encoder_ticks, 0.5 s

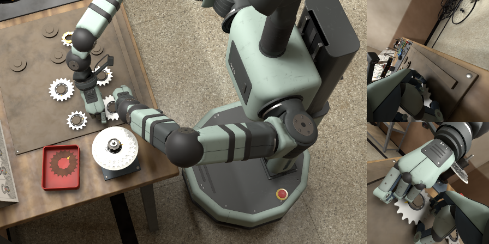R joints 99 35 67 84 43 -32 -116, 507 -113 857, -8 -2 -100, 6 100 -2, 31, tips 12 10 91, 13 69 92, 5 37 63, -8 34 56. L joints 114 1 46 97 8 -10 -82, 436 -106 857, 12 0 -99, 7 100 1, 31, tips 13 -9 91, 13 -69 92, 5 -37 62, -8 -34 56. Torso joints 696. Base. Camera 506 592 2453, -13 -35 -93, -95 31 1
3174,2447,2812,3005,2542,1684,734,31,12,10,91,13,69,92,5,37,63,-8,34,56,3345,2059,2574,3151,2134,1936,1110,31,13,-9,91,13,-69,92,5,-37,62,-8,-34,56,696,0,0,2048

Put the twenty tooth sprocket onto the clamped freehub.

3174,2447,2812,3010,2541,1688,737,31,13,10,91,13,69,91,5,37,62,-9,34,55,3345,2058,2575,3148,2135,1935,1111,31,13,-9,90,13,-69,91,5,-37,62,-8,-33,56,695,0,0,2048
